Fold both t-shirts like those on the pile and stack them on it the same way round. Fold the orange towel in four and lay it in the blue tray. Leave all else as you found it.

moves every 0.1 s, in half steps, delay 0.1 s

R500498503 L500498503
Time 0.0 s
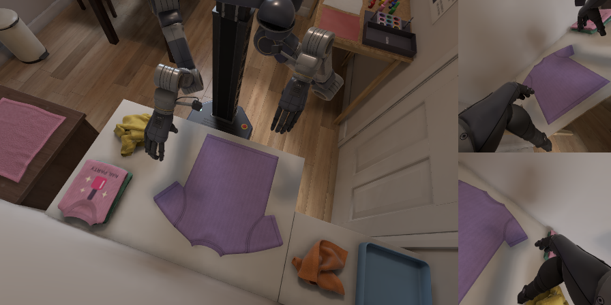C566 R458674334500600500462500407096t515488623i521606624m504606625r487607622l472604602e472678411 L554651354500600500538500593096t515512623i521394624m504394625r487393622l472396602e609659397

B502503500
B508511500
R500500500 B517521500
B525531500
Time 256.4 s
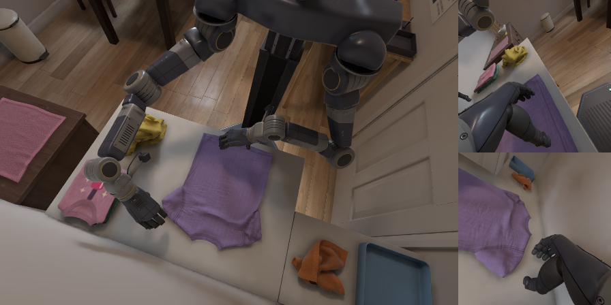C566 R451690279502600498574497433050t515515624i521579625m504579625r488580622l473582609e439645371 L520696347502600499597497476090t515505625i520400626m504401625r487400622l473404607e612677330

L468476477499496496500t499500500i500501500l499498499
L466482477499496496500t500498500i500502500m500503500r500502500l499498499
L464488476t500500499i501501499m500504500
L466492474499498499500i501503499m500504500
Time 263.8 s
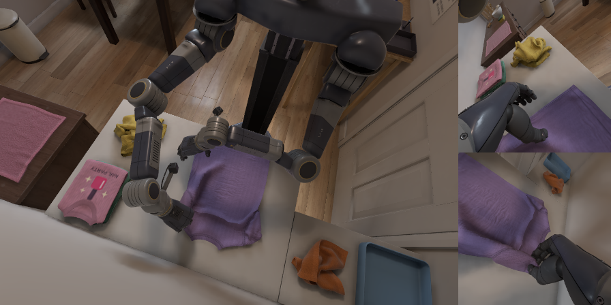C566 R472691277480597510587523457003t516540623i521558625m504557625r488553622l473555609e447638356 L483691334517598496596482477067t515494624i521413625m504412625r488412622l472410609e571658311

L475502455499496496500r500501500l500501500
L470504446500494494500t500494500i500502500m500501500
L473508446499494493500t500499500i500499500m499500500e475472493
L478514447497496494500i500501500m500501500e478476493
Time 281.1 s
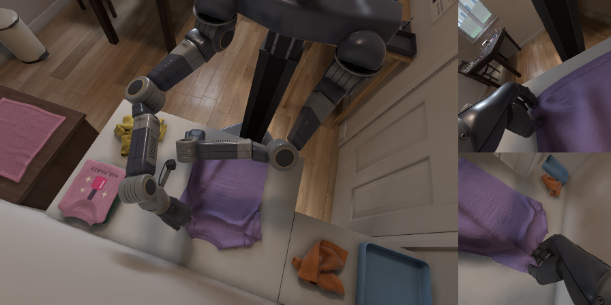C566 R471688278481598509588521457003t517540623i521558625m504557625r488553622l473555609e446637357 L484707348500600500491500400024t516469623i521430624m504429624r488431621l473429609e553654319

Li500504500m500503500r500503500l500503500
Lt500497499i500504500m500503500l500503500
Lt500497500i500503500r500502500
Li500503500m500502500r500502500l500502500
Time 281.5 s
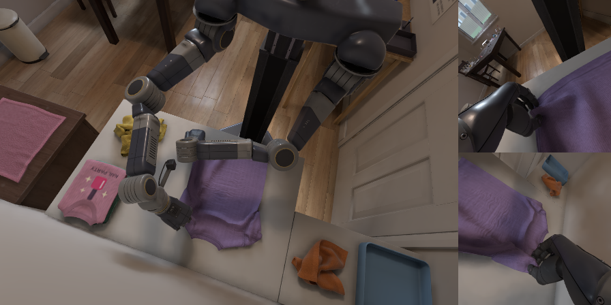C566 R471688278481598509588521457003t517540623i521558625m504557625r488553622l473555609e446637357 L484707348500600500491500400017t516465622i521435624m504432624r488434621l472433609e553654319

Lt500497500i500503500m500502500r500502500l500502500
Li500503500m500502500r500502500l500502500
Lt500497499m500502500r500502500l500502500
Li500503499m500502500r500503500l500502500
Lt500497500i500503500l500502500
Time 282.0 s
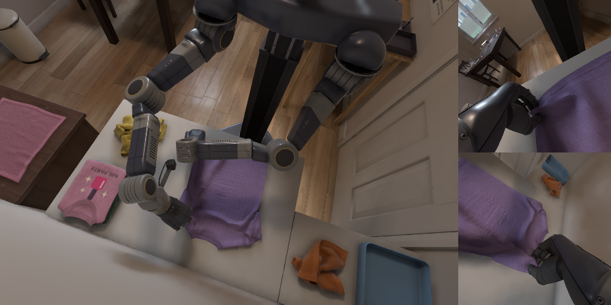C566 R471688278481598509588521457003t517540623i521558625m504557625r488553622l473555609e446637357 L484707348500600500491500400010t516462621i521438624m504435624r488438621l472436609e553654319

Lm500501500
Lm500501500l500501500
Lt500498499i500503499m500502500r500502500l500502500
Lt500497499m500502500l500502500
Ll500502500
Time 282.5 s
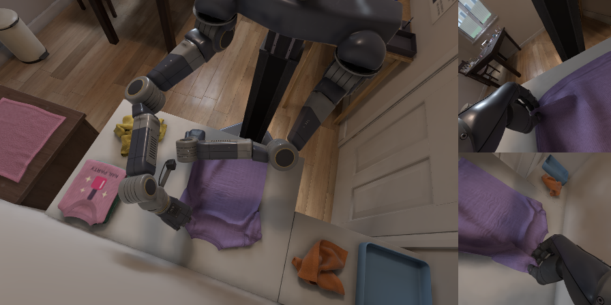C566 R471688278481598509588521457003t517540623i521558625m504557625r488553622l473555609e446637357 L484707348500600500491500400006t516460622i521440624m504437624r488440621l472438609e553654319

Li500502500
Lm500501500
Lr500501500
Ll500501500
Lm500501500
hold
Lt500497499
Li500502499
Lm500501500
Li500502500
R503500500 L506496503500500503500
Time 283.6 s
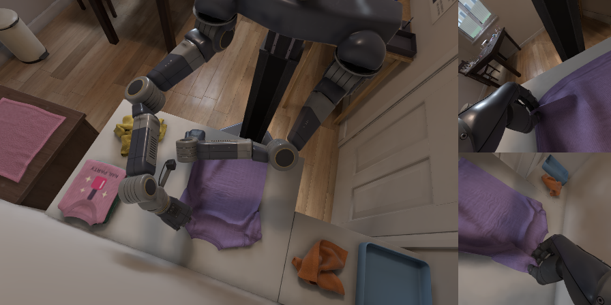C566 R471688278481598509588521457003t517540623i521558625m504557625r488553622l473555609e446637357 L484707348500600500491500400004t516459622i521441624m504439624r488442621l472440609e553654319

R506504500501498501500 L511486506500502506500r500501500e513498488
R506506500501496501500 L515478508501504507500i500503499m500501500l500501500
R506504500501494501500 L517474506501504510500
R507504502500494503500 L520478507501504510500
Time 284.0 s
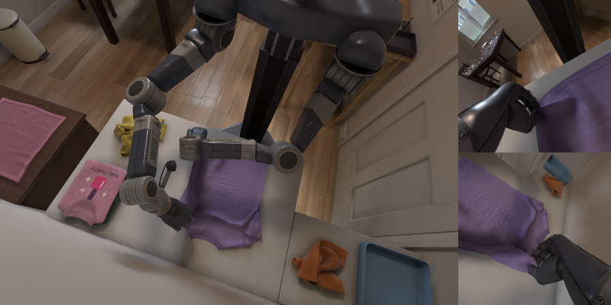C566 R471690278480598509589522459003t517540623i521558625m504557625r488553622l473555609e447637356 L486704349495600500488500401003t516459621i521442624m504440624r488443621l472441609e557655316

R507504499500496503500 L521478508502504511500t500497500
R506506500501496501500 L522482507504506513500
R506506500501496501500 L525484504502506514500m500501500r500501500
R506504500500496503500 L521488502501504510500t500496499i500503500m500502500l500501500
